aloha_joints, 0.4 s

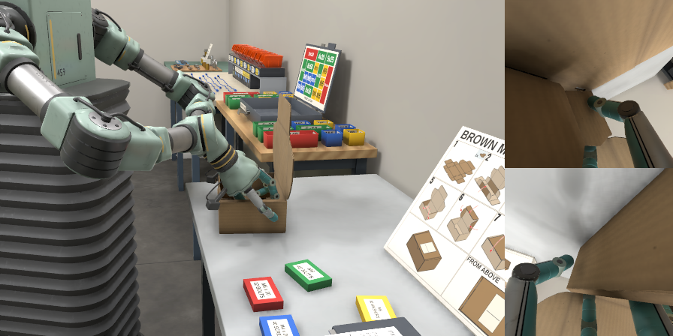R joints 61 30 -85 102 50 -71 -5, 585 -54 54, 59 27 -76, -31 94 9, 27, tips 0 -32 147, 14 11 148, -12 8 146. L joints 53 31 -91 111 36 -108 41, 544 148 28, 76 16 -63, -19 98 2, 0, tips 0 6 145, -1 -6 143, -9 -5 147. Torso joints 363. Base. Camera 703 -1127 478, -14 95 -29, 99 15 2
[0.920, 0.538, -1.584, 1.932, 0.636, -1.893, 0.719, 0.00, 0.000, 0.006, 0.145, -0.001, -0.006, 0.143, -0.009, -0.005, 0.147, 1.073, 0.519, -1.488, 1.774, 0.877, -1.236, -0.083, 0.19, 0.000, -0.032, 0.147, 0.014, 0.011, 0.148, -0.012, 0.008, 0.146, 0.363, 0.000, 0.000, 0.000]

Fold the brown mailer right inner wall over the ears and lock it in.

[0.891, 0.527, -1.612, 1.903, 0.546, -1.898, 0.754, 0.23, 0.000, -0.018, 0.128, -0.024, 0.014, 0.119, 0.024, 0.014, 0.117, 1.069, 0.533, -1.482, 1.775, 0.869, -1.200, -0.103, 0.07, 0.000, -0.032, 0.147, 0.005, 0.003, 0.147, -0.013, 0.007, 0.146, 0.363, 0.000, 0.000, 0.000]
